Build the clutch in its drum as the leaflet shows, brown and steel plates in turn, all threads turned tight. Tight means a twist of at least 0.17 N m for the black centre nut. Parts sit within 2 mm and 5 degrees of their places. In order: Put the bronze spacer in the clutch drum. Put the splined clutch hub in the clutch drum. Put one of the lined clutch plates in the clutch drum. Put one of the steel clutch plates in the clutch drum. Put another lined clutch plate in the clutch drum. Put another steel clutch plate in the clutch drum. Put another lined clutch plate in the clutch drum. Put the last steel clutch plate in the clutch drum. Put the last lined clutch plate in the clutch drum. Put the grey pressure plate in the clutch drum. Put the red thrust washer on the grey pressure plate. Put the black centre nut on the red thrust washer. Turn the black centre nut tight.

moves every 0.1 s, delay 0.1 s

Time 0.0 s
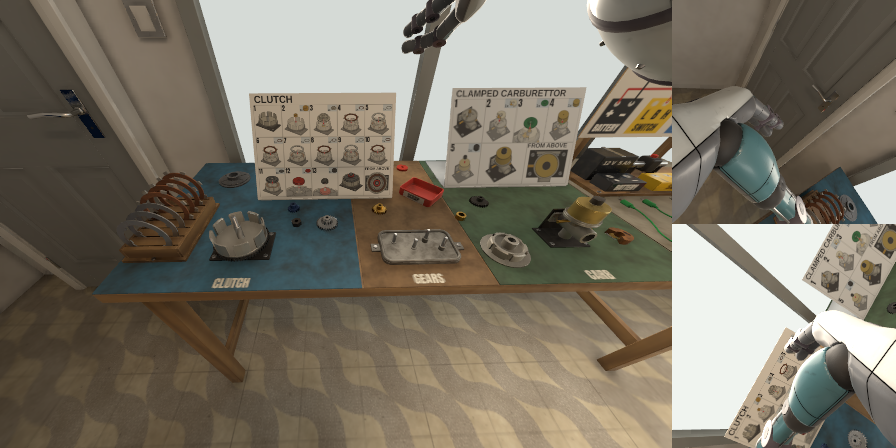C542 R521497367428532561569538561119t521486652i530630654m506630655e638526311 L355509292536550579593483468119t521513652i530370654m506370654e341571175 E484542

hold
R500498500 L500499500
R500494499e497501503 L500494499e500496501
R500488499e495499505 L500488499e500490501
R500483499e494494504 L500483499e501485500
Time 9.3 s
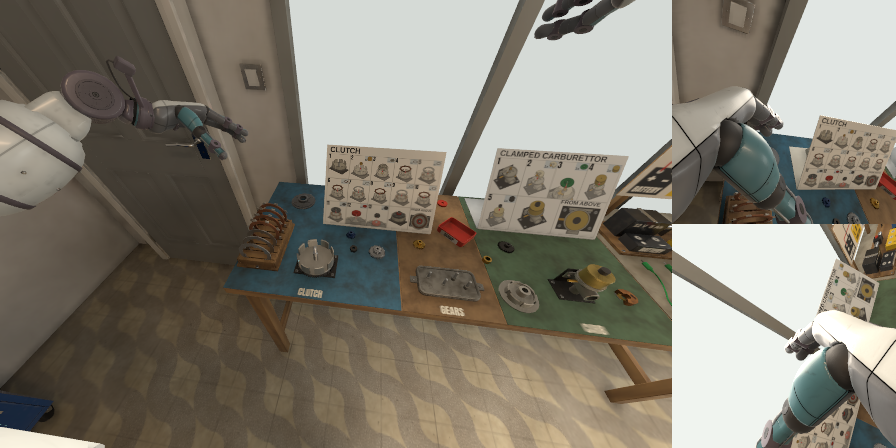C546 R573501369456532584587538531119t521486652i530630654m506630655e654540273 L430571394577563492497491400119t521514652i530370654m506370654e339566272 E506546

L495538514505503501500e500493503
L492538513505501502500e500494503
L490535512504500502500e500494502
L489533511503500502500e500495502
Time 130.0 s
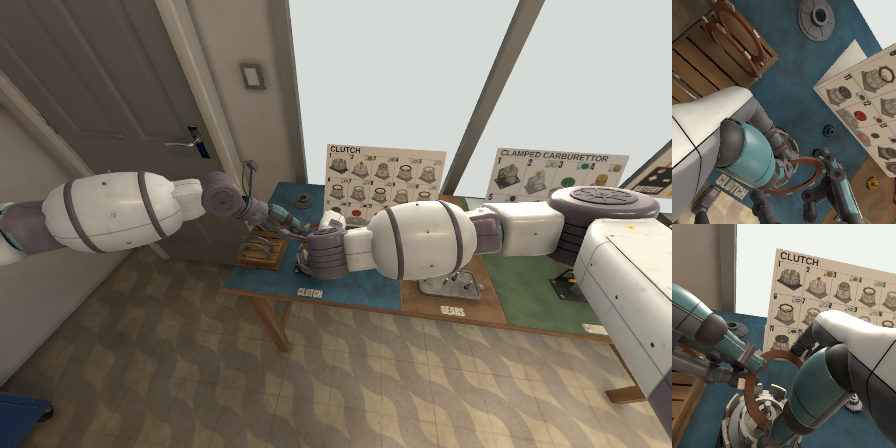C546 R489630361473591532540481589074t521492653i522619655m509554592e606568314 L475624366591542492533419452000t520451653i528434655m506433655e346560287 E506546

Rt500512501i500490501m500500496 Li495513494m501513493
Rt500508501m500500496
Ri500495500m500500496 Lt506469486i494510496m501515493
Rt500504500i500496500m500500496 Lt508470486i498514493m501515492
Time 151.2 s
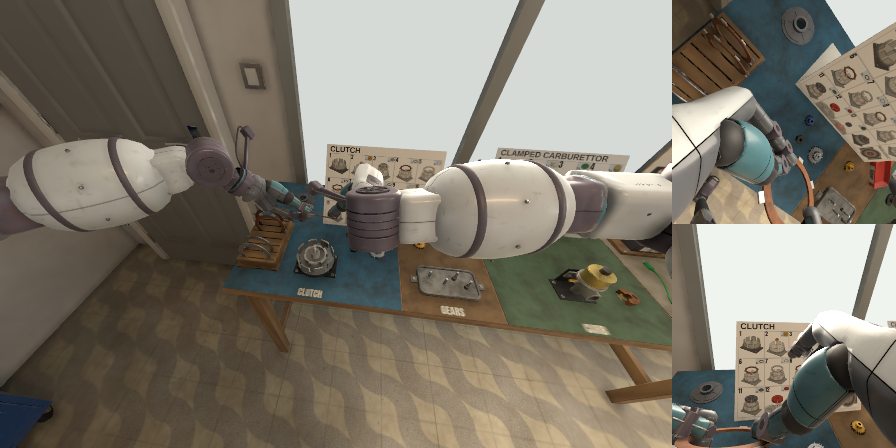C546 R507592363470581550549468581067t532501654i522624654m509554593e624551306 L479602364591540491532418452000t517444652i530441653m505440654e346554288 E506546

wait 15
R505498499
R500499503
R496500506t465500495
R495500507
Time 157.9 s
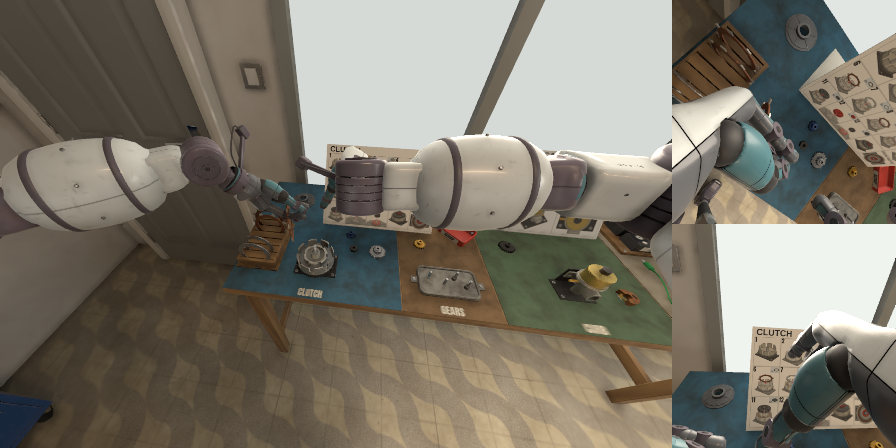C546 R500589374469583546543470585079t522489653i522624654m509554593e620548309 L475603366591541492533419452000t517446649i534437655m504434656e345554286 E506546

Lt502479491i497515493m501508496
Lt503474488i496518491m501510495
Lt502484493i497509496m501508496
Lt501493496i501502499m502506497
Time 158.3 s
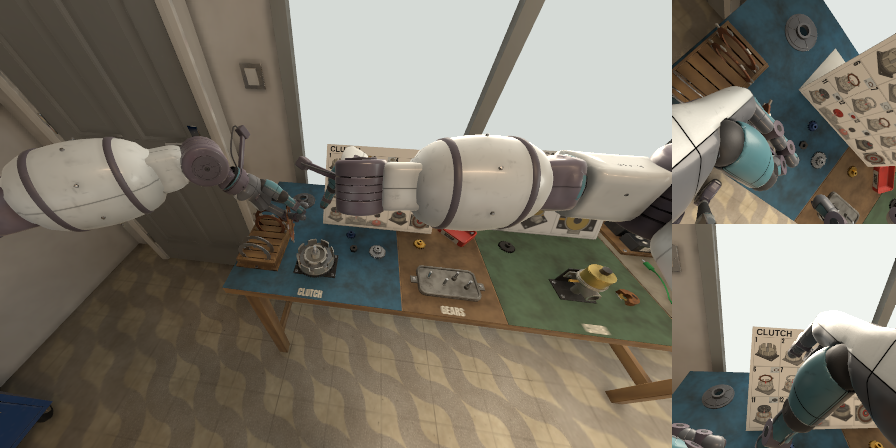C546 R500589374469583546543470585079t522489653i522624654m509554593e620548309 L475603366591541492533419452000t516440647i531444652m503434655e345554286 E506546

Lt502499499i505500501m502507498
Lt499507502i501492504m502501500
Lt499508502i501491504
Lm501500500
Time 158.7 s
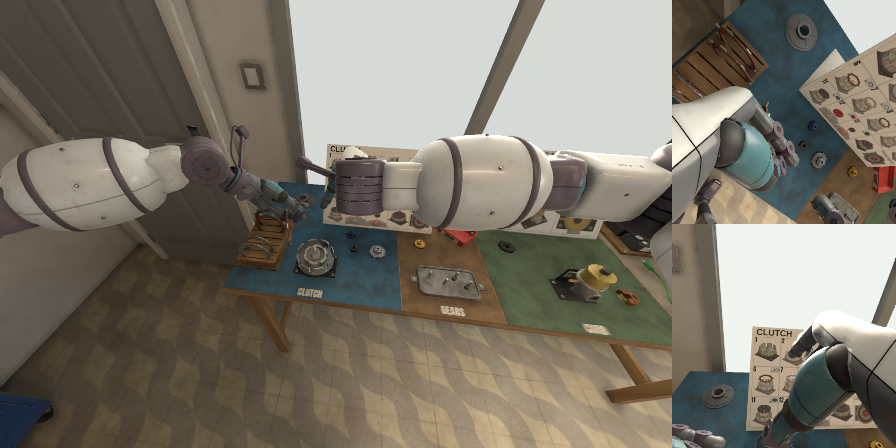C546 R500589374469583546543470585079t522489653i522624654m509554593e620548309 L475603366591541492533419452000t516442647i533443653m503435656e345554286 E506546

Li500497501
Li499500500
Lt500490497i498508497m500504498
Lt501479491i498516492m501508495
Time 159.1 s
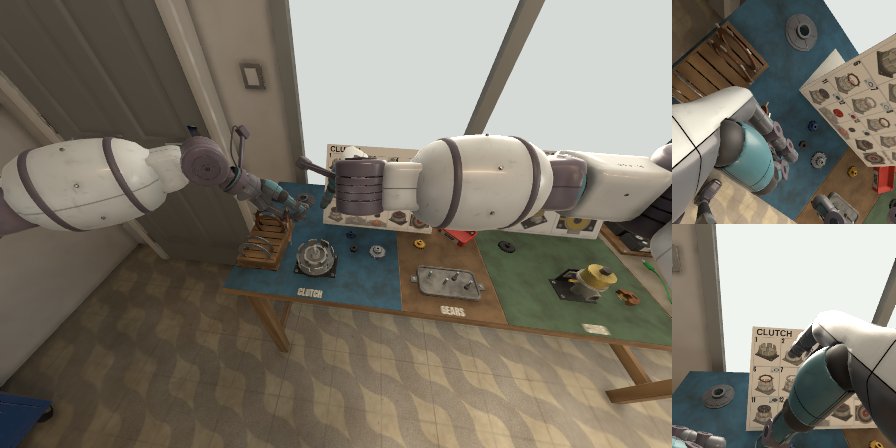C546 R500589374469583546543470585079t522489653i522624654m509554593e620548309 L475603366591541492533419452000t516447649i533436655m504434656e345554286 E506546

Lt502474488i498518490m501510494
Lt502484493i498508496m502508496
Lt501493497i501499501m502506498
Lt502499500i504495503m502505499
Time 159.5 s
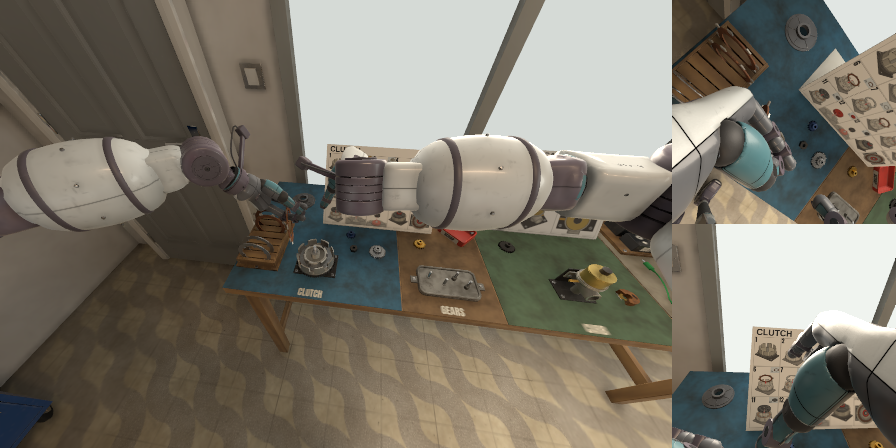C546 R500589374469583546543470585079t522489653i522624654m509554593e620548309 L475603366591541492533419452000t513440647i528447650m502433655e345554286 E506546

Lt500506502i501491504m502502500
Lt500508502i501490504
hold
Li501496502
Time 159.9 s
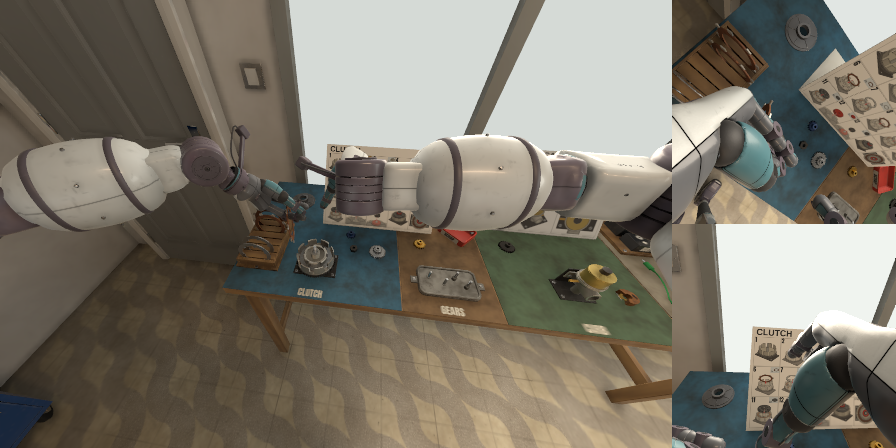C546 R500589374469583546543470585079t522489653i522624654m509554593e620548309 L475603366591541492533419452000t515443648i532441654m503433656e345554286 E506546

hold
Lt499501501i499501500
Lt500489496i498509496m500505497
Lt502477491i498516492m501509495
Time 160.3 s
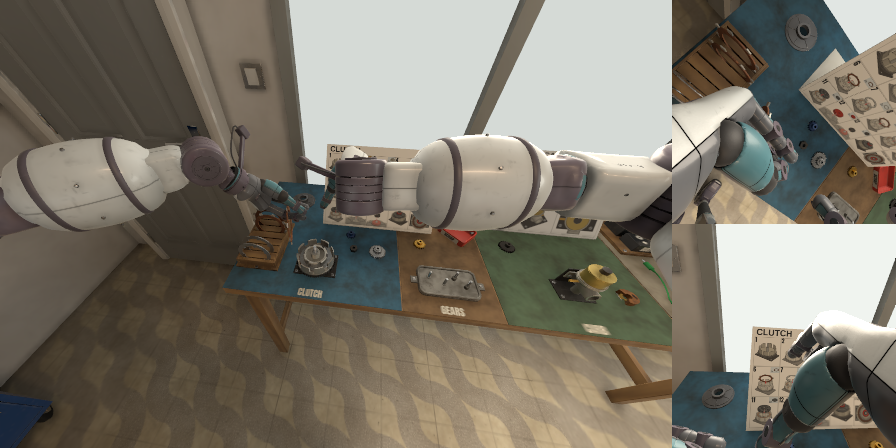C546 R500589374469583546543470585079t522489653i522624654m509554593e620548309 L475603366591541492533419452000t515447649i532437655m504434656e345554286 E506546

Lt502477490i498515492m501509495
Lt501487495i498504498m502507497
Lt500497498i498495503m502508498
Lt499504501i499491504m502503499
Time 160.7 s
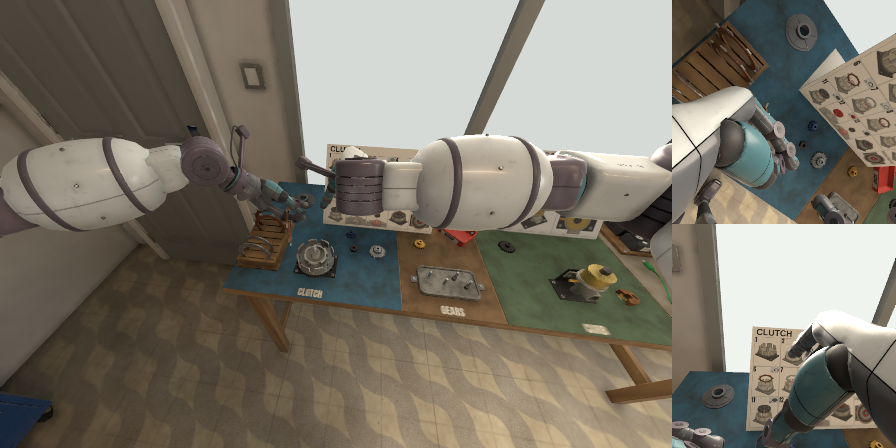C546 R500589374469583546543470585079t522489653i522624654m509554593e620548309 L475603366591541492533419452000t516439647i532449649m502433656e345554286 E506546

Lt499508502i500491503m502502499
Li501492503m502501499
hold
hold
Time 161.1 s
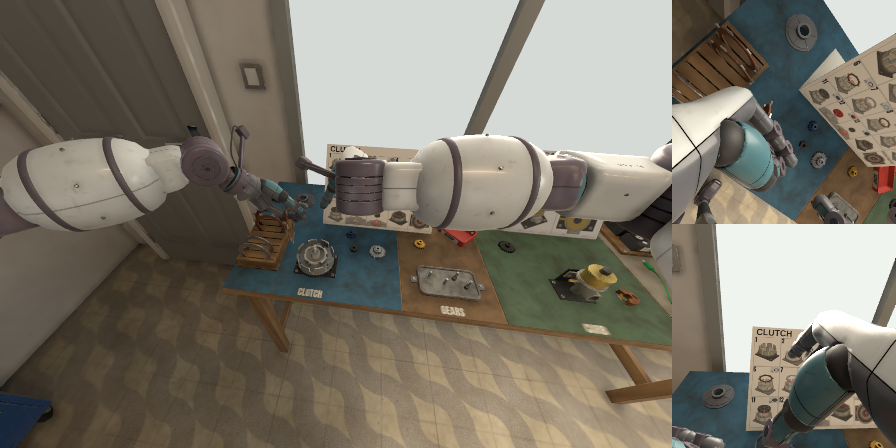C546 R500589374469583546543470585079t522489653i522624654m509554593e620548309 L475603366591541492533419452000t515442648i531443652m503433656e345554286 E506546

hold
hold
hold
hold
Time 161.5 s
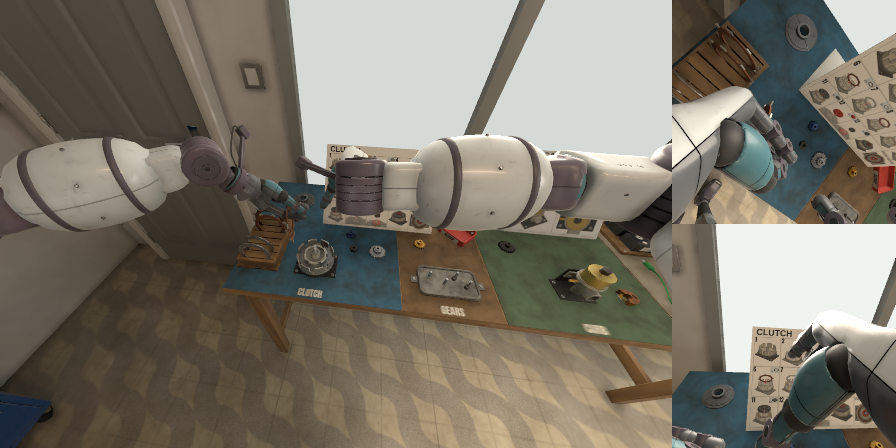C546 R500589374469583546543470585079t522489653i522624654m509554593e620548309 L475603366591541492533419452000t515445648i532438655m504434656e345554286 E506546

hold
hold
Li500501500
hold
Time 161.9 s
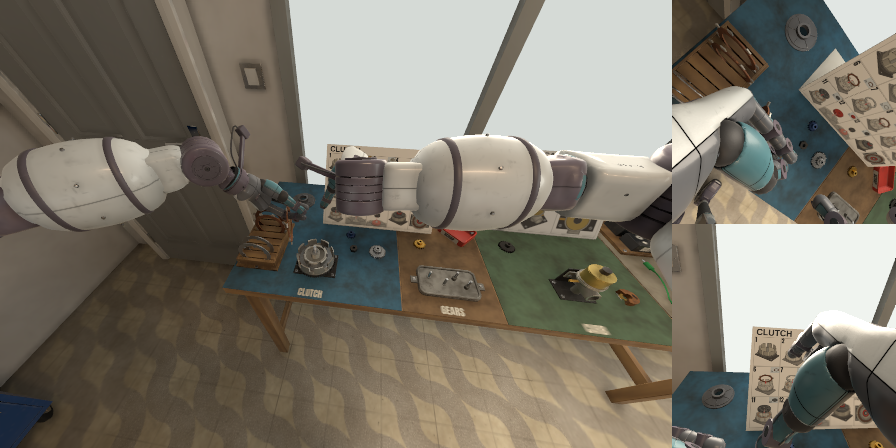C546 R500589374469583546543470585079t522489653i522624654m509554593e620548309 L475603366591541492533419452000t515446649i532437655m504434656e345554286 E506546

hold
Li499501500
hold
hold
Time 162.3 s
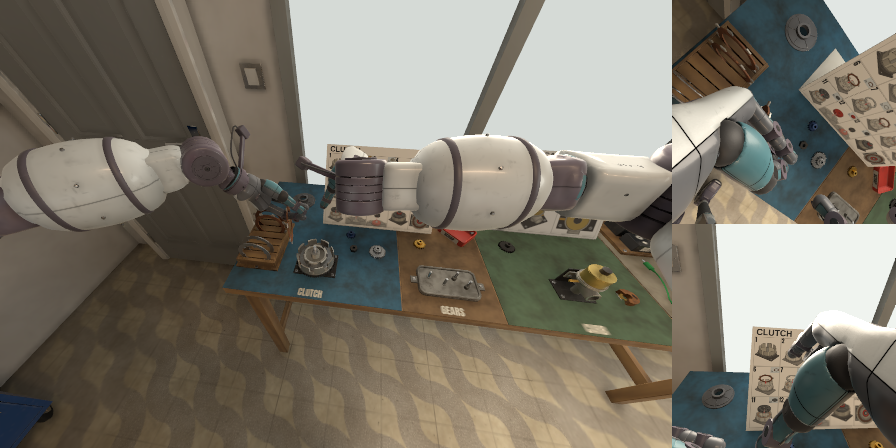C546 R500589374469583546543470585079t522489653i522624654m509554593e620548309 L475603366591541492533419452000t515446649i531438655m504434656e345554286 E506546

Lm500502499
hold
Li500500499
hold
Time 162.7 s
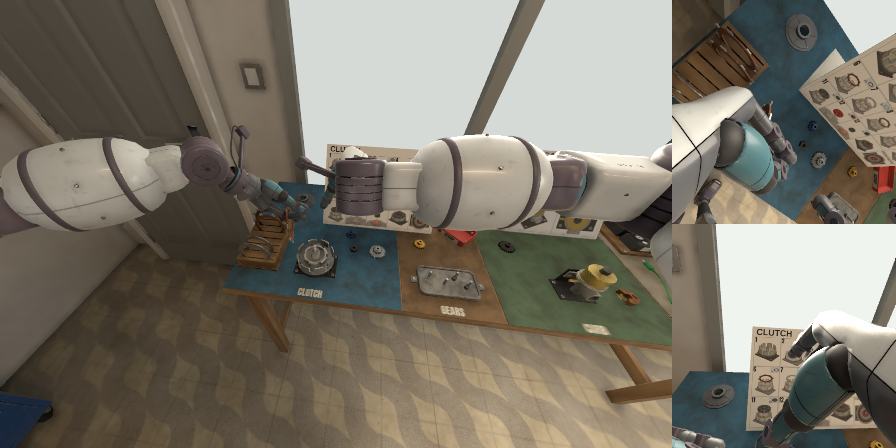C546 R500589374469583546543470585079t522489653i522624654m509554593e620548309 L475603366591541492533419452000t515447649i531439655m503434656e345554286 E506546

hold
Lm501502499
Lt500499500
hold
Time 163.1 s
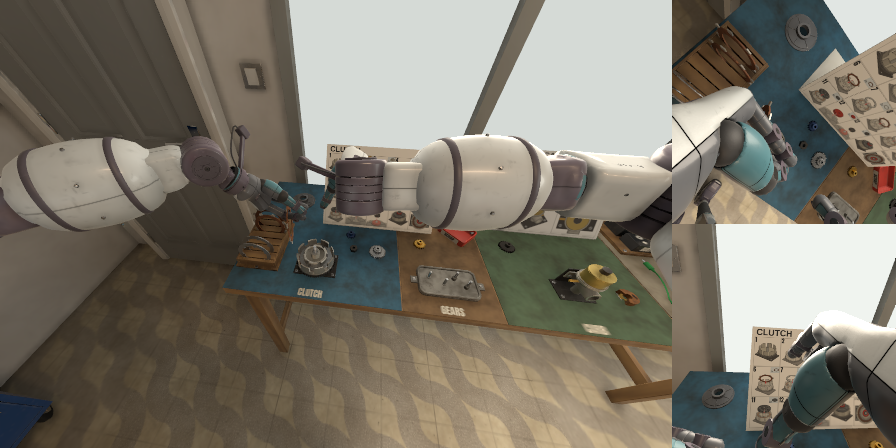C546 R500589374469583546543470585079t522489653i522624654m509554593e620548309 L475603366591541492533419452000t514448649i530442653m503435656e345554286 E506546

hold
hold
hold
Lm501502499
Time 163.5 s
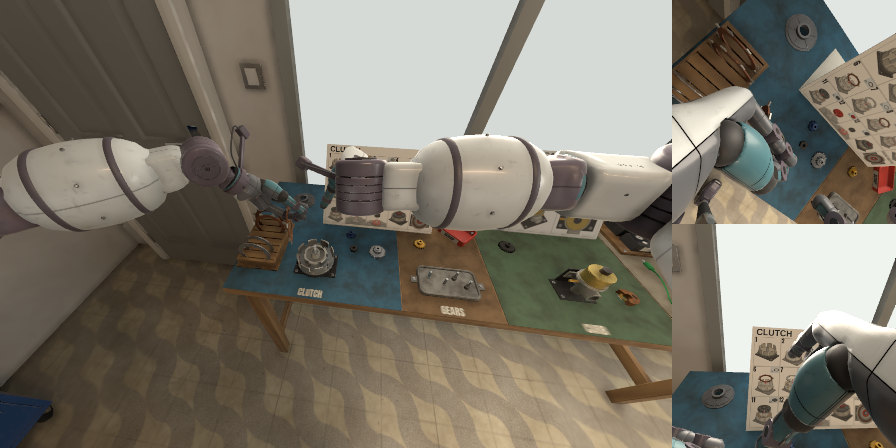C546 R500589374469583546543470585079t522489653i522624654m509554593e620548309 L475603366591541492533419452000t514448650i530442653m504435656e345554286 E506546

hold
hold
hold
hold
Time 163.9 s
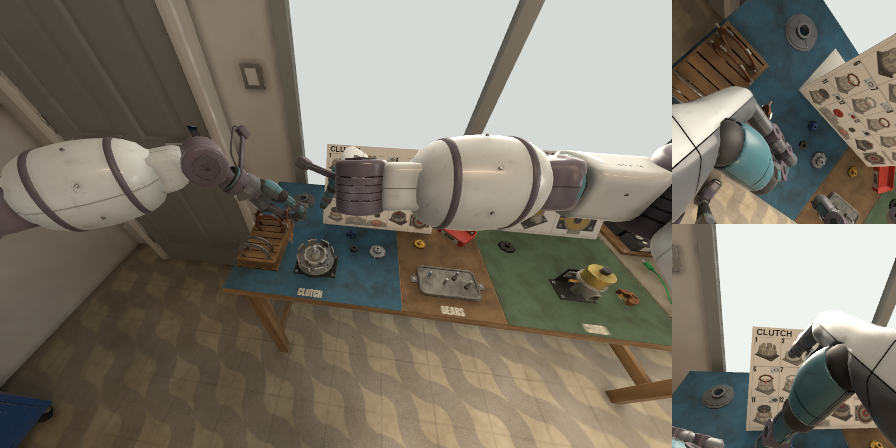C546 R500589374469583546543470585079t522489653i522624654m509554593e620548309 L475603366591541492533419452000t514448650i530442653m504435656e345554286 E506546

R516500497500499498500e514494490 L507499498503503503500
R533500494500498495500e529490479 L515498496507505507500m500503499
R549499492500496493500e541488467 L522497494509507509500t500498500i500499500m500505499
R556500490500495492500e547489459 L524497493510508510500i500497501m500502499
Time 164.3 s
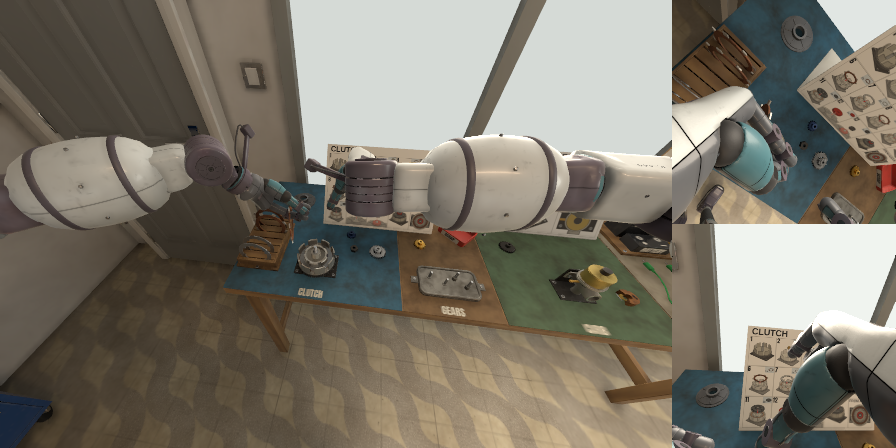C546 R507589373471584545541468585079t522489653i522624654m509554593e626546305 L478603365589546490534422447000t514448650i530442653m504435656e347553289 E506546

R559500490500495492500e546489454 L523497494510508510500i500498501m501504499
R557500490500496491500e544490452 L522498493511508510500i500497501m501501499
R556500491500496491500e541491450 L522499493511508510500
R557500491500496491500t500503500i500498500e540492446 L522497493510508510500i500501500m500504499
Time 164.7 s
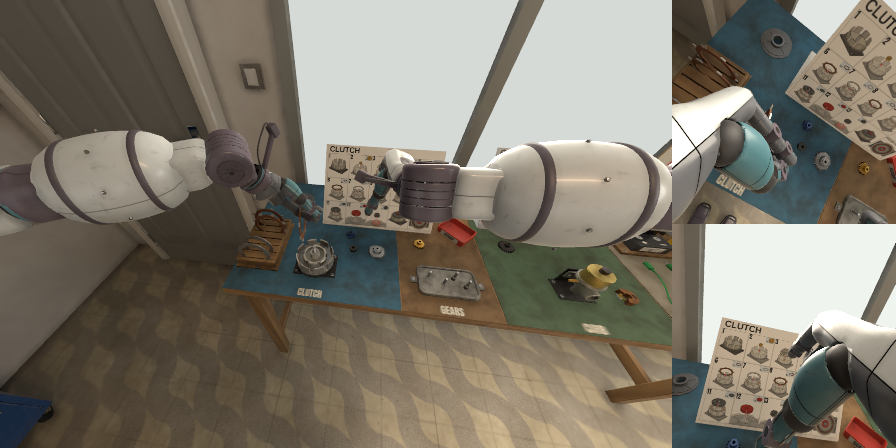C546 R530589369478587544531463588079t522489653i522624654m509554593e643542288 L486603363580559488537436433000t514448650i530440654m504435656e351553297 E506546

R558502490499496492500t500506500i500495500e536495444 L523498493510508510500t500499500i500500499m500502499
R558504490500496492500t500509500i500493500e533497442 L524497493510508510500i500502500m500505499
R557507490500496493500t500510500i500494498e528500442 L523498493510508510500i500499500m501502498
R556511489500496493500t500510500i500496498e524502442 L523498493510508510500
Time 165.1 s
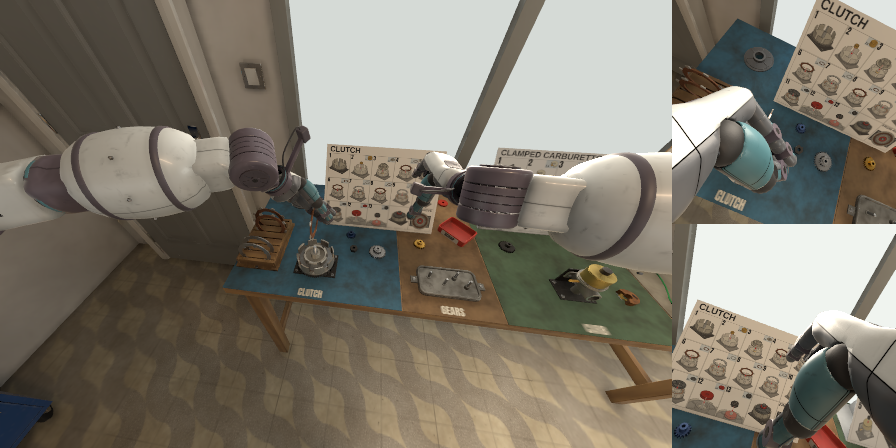C546 R554590365487589543521460589069t522496653i522617656m509554593e658539265 L496602360569572489537453420000t514448650i530441654m504435656e360552306 E506546

R555513490500497494500t500511500i500495499e521503443 L523499493511508510500i500499500
R555514490500497494500t500511500i500493500 L523501492511508510500m500502499
R556515490500497494500t500511500i500490500 L524502492510508510500t500500499
R556514489500497494500t500504500i500489500 L525502491510508510500e530495523
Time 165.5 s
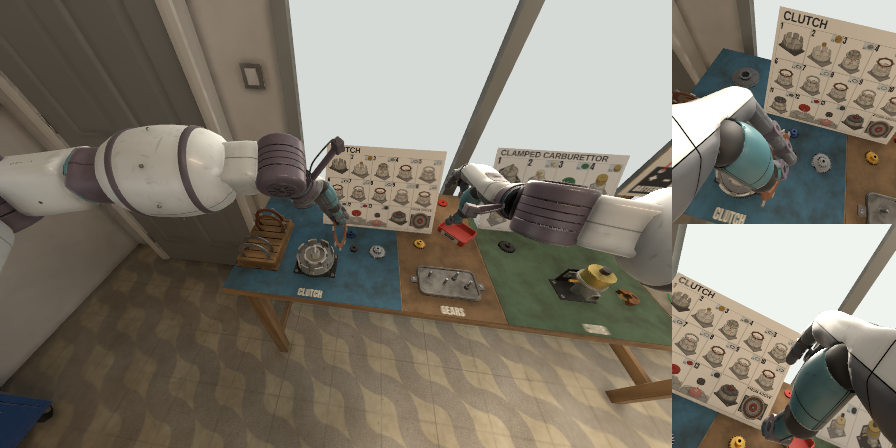C546 R577595361493590543512458590052t522509653i522609655m509554593e667540241 L504602357557582494533471410000t515447650i530439654m504434656e369551315 E506546

R555515489500497495500t500504500i500495500 L525504491510508510500e532495523
R551514490500497495500t500503500i500496500 L525505491511508510500e533496522
R540512492500498496500t500499500i499500500 L525507491510508510500e535499522
R526506496500499497500t500503500i500495500 L525505491510508509500e536497520
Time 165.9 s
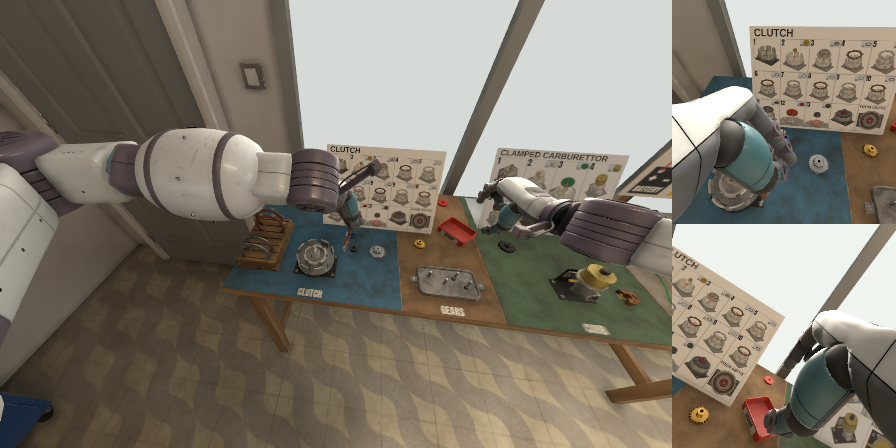C546 R600602357499591542505458591041t522516653i522599655m509554593e670543221 L514604354544590501525488404000t514448649i530439654m504435656e382550325 E506546

R513504498t500501500i500499500 L525507491510508509500t502495499i500503499m501503498e537498519
Rt500503500i501497500 L525506491511508510500t504486496i499508496m501506496e539496519
Ri500502500 L525507490511508510500t505483495i499510495m501507496e541495518
L525506490510508510500t505483496i499511496m501509497
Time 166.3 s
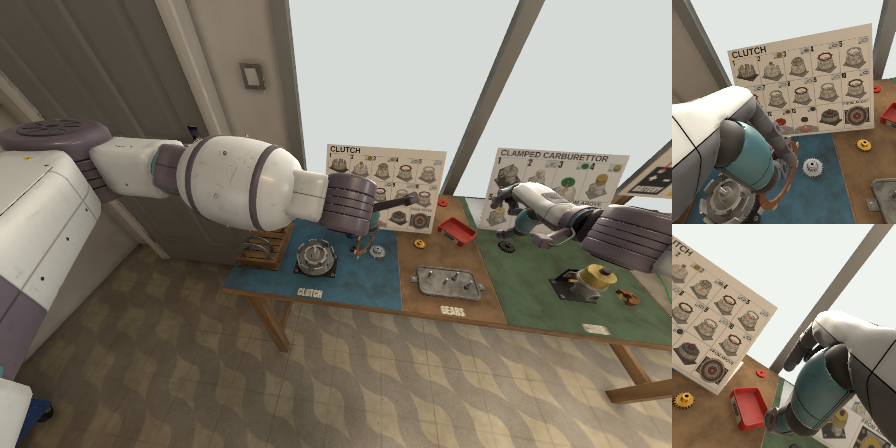C546 R607603355501591542503458591038t522517653i522597655m509554593e671543215 L524607350532594510514506401000t515446649i530440653m504436655e397548333 E506546

L525506490510507510500t506485495m502508497
L525507490510507510500t506485495
L525507491511508510500i498511495e543494512
L525507491511508510500t506485495e543491510
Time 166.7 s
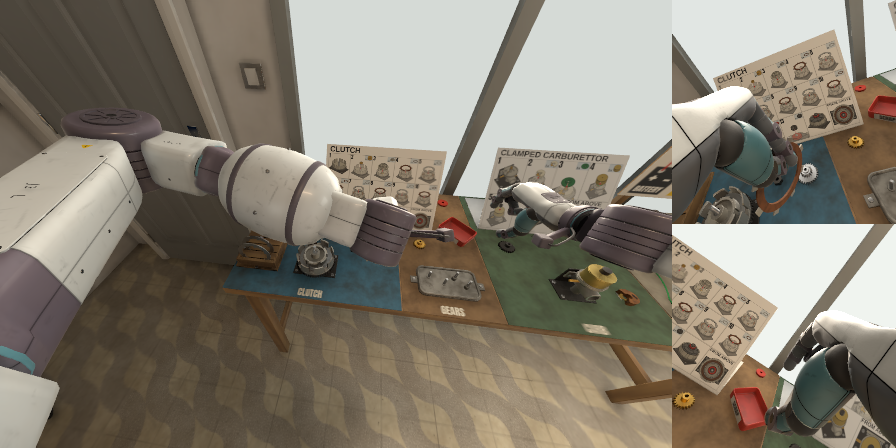C546 R607603355501591542503458591037t522518653i522598655m509554593e671543215 L534609347520596521501521402000t516443650i531441654m505438655e414547339 E506546

L525508490510508509500t506484494m501508496e542492508
L523510490509508509500t507484494
L517516493507506507500t507484494i498511495
L510520496504503504500t507483494
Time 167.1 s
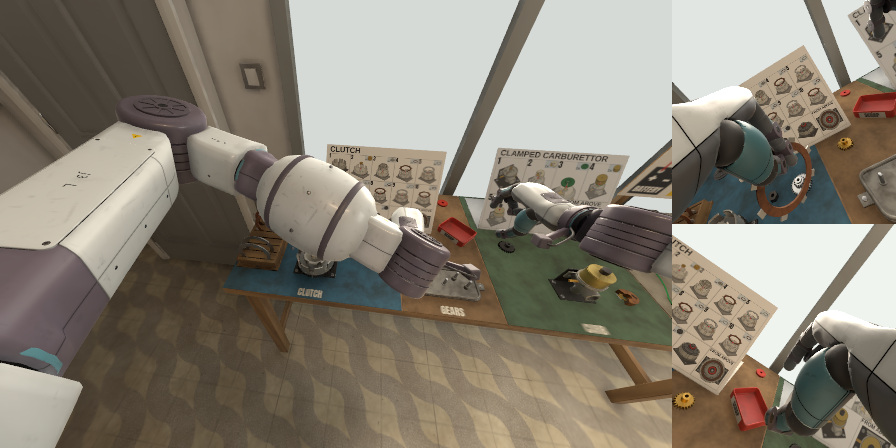C546 R607603355501591542503458591037t522518653i522598655m509554593e671543215 L544613343510594533486534407000t516442650i531441654m505438655e431544342 E506546

L504524498502501502500t507482493i498512494m501508495e512511501
L501523500e507511500
L500520500t507482492i497513494m502509495e503511500
L500518499t507481492e500511500
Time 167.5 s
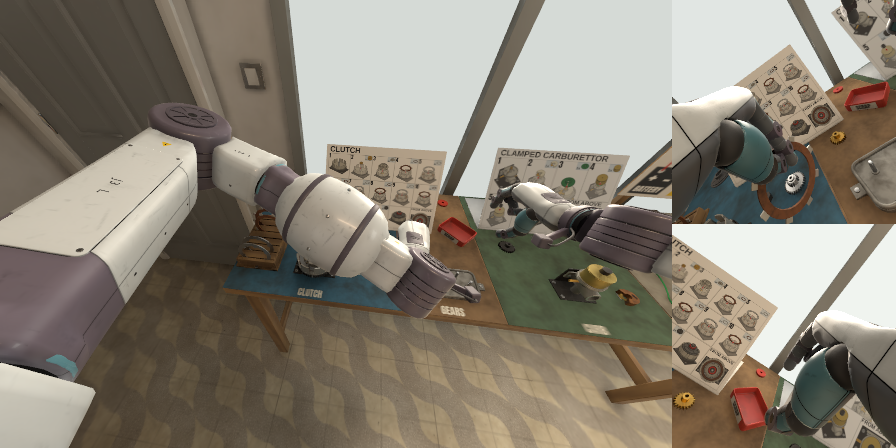C546 R607603355501591542503458591037t522518653i522598655m509554593e671543215 L547622343507593537482538409000t517441651i532441653m505438655e438548343 E506546

L500511499i498514494
Lt509480492i500516493m500511494
L500500500t506507503i501496501m499500499
Lt504508503
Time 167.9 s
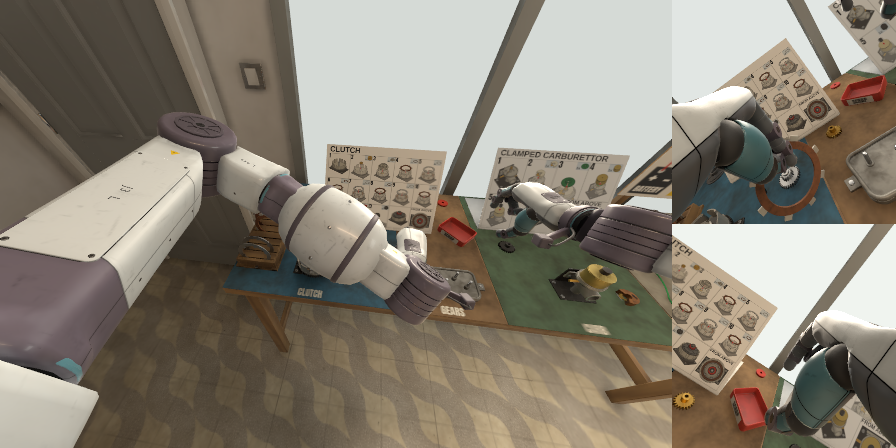C546 R607603355501591542503458591037t522518653i522598655m509554593e671543215 L547627342507593537482538409000t517440650i533443653m506436656e439551342 E506546

hold
Lt505504501i498498500m501502498
Lt506500500i499501499
Lt509475489i499517492m501514494
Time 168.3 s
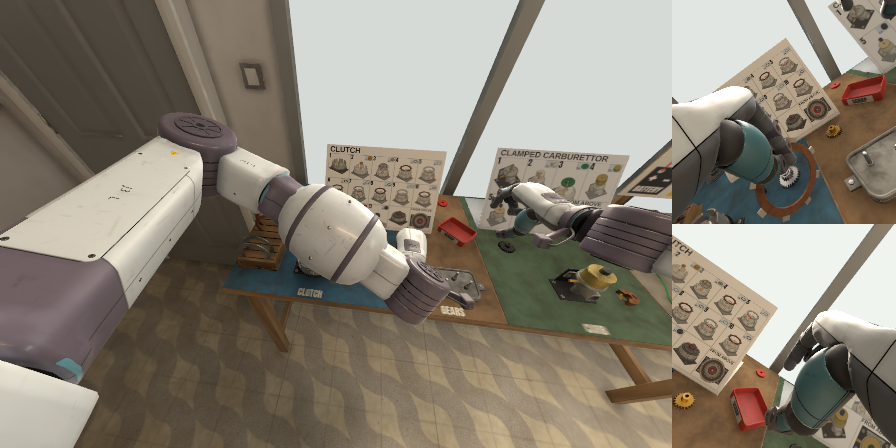C546 R607603355501591542503458591037t522518653i522598655m509554593e671543215 L547627342507593537482538409000t515442651i530440654m506435655e439551342 E506546

L498500501i499518492
L490503507t510475489i499518492
L481505514t507508503i502494502m501499499e476496498
L475507518e470495497
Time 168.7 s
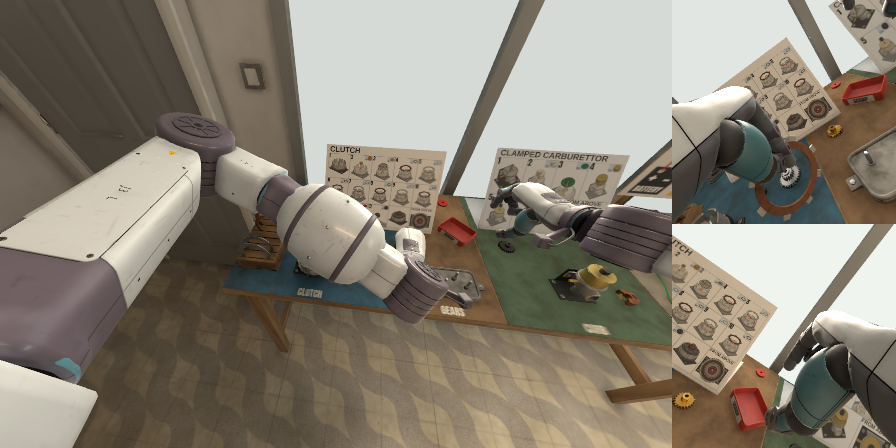C546 R607603355501591542503458591037t522518653i522598655m509554593e671543215 L545627343507593537482538409000t515440650i529443653m504437655e436551342 E506546

L473507519e468495496
L473508518t507496499i499503499m501504498e466497496
L474507518t507489496i499507497m501507497e468496495
L475508517t510474488i498519491m501514494e471497494
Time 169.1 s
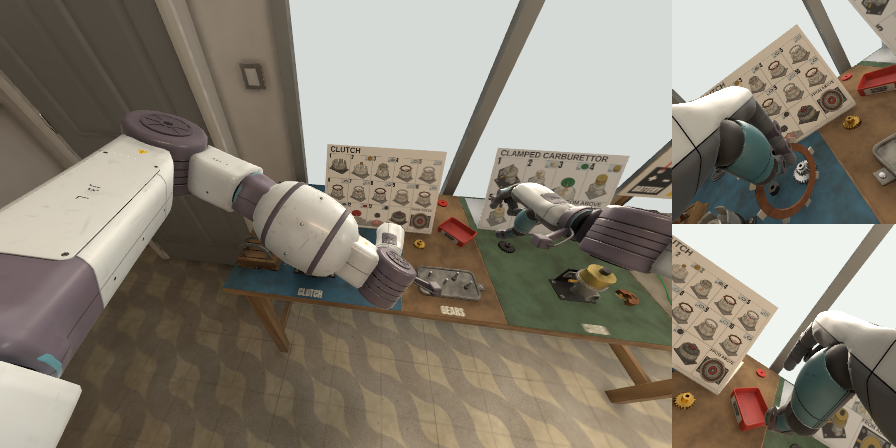C546 R607603355501591542503458591037t522518653i522598655m509554593e671543215 L535630351507593537482538409000t515442650i530441653m505435654e424550341 E506546

L478508515e474498494
L484510510e483501496
L492511505t506508503i500491503m502497501e492504498
L498511502e498506499
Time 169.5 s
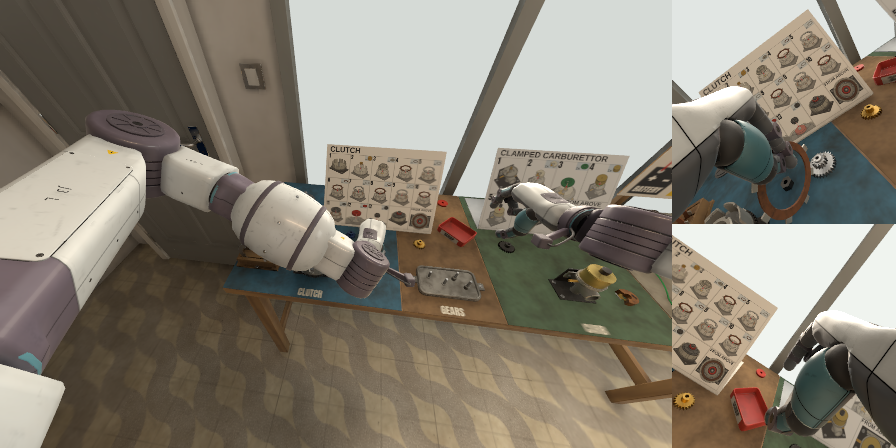C546 R607603355501591542503458591037t522518653i522598655m509554593e671543215 L526634357507593537482538409000t516440650i530445652m504439654e414549339 E506546

L500511500500501500500e501507499
L501510498502502501500t507498500i499501499m501502498e502505501
L501507496504504502500t507492498i499504498m501505497
L502503494506507504500t507490496i499505497m501507496
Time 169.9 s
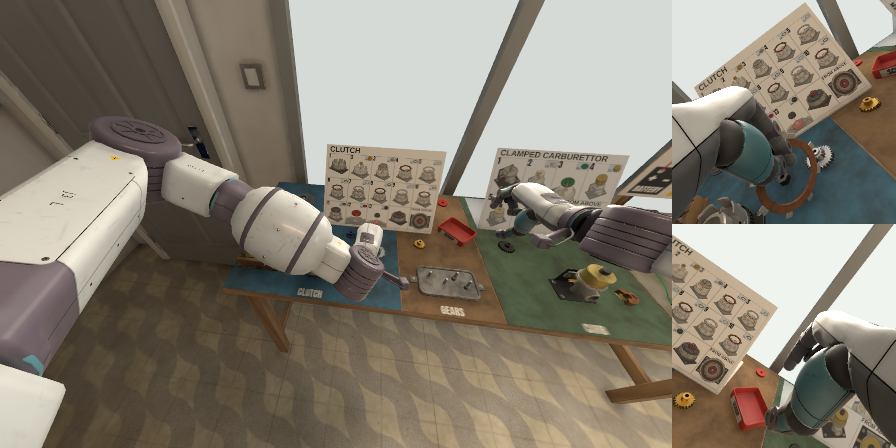C546 R607603355501591542503458591037t522518653i522598655m509554593e671543215 L525638357507592538481538410000t515442651i530441653m506434655e414552338 E506546

L502503492507509505500t507489496i499506497
L502503491507509505500t508488496i500507497m500510496
L502503492508509505500t509480491i499512494m501513493e507494503
L502503492508510505500t508485494i499509496m501511494e507495502
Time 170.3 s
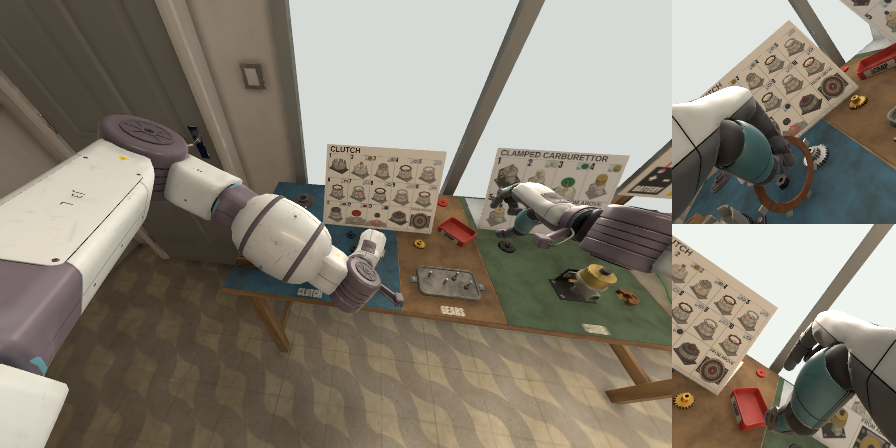C546 R607603355501591542503458591037t522518653i522598655m509554593e671543215 L526639355506589545468545416000t516441650i530441652m505432656e416552339 E506546

L502503492507510506500t507493498i501504499m501508496e500504500
L502504492506510506500t507494498i503503499e492512497
L501503493505510507500t505501500i502498501m500506498e488515495
L501502495505510507500t504505501i501495502m500504498e487511495
